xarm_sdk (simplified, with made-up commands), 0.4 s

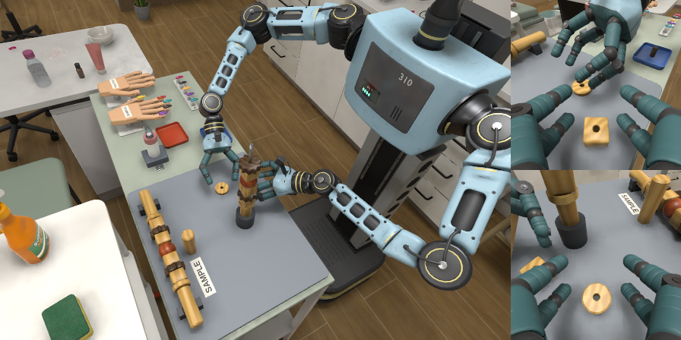R 500 -137 79, 21 79 -57, 97 -26 0, 58, tips 19 -37 131, 19 37 131, -19 37 131, -19 -37 131. L 420 -84 91, 52 -72 -46, -81 -59 0, 50, tips 19 33 131, 19 -33 131, -19 -33 131, -19 33 131. Base. Camera 732 381 825, -35 -52 -78, -87 48 7
right.set_servo_cartesian([500.1, -137.0, 78.7, -179.5, -55.1, 74.8])
right.set_gripper_position(443)
right.move_thumb(18.6, -37.3, 130.8)
right.move_index(18.6, 37.1, 130.9)
right.move_middle(-18.6, 37.4, 130.9)
right.move_ring(-18.6, -37.4, 130.8)
left.set_servo_cartesian([420.1, -84.5, 91.0, -179.6, -62.8, -54.3])
left.set_gripper_position(383)
left.move_thumb(18.6, 33.4, 130.8)
left.move_index(18.6, -33.2, 130.8)
left.move_middle(-18.6, -33.4, 131.3)
left.move_ring(-18.6, 32.8, 130.7)
base.move(0.0, 0.0, 0.0)

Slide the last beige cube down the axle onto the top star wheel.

right.set_servo_cartesian([500.0, -136.9, 78.7, -179.6, -55.0, 74.8])
right.set_gripper_position(444)
right.move_thumb(18.6, -37.5, 130.9)
right.move_index(18.6, 37.1, 131.0)
right.move_middle(-18.6, 38.0, 130.9)
right.move_ring(-18.6, -37.2, 131.0)
left.set_servo_cartesian([419.1, -84.3, 66.8, -179.5, -63.1, -54.5])
left.set_gripper_position(387)
left.move_thumb(18.6, 33.8, 130.8)
left.move_index(18.6, -33.5, 130.9)
left.move_middle(-18.6, -33.3, 131.3)
left.move_ring(-18.6, 32.4, 130.4)
base.move(-0.1, -0.1, 0.0)
